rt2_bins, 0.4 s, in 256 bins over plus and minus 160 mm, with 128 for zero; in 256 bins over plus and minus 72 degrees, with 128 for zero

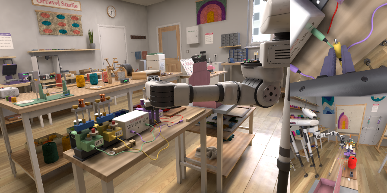R 738 -139 78, 5 -4 -100, -76 -65 -1, 12. Camera 288 826 445, 45 -87 -21, -89 -45 -7

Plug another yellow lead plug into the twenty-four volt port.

0 149 166 125 128 128 157 254
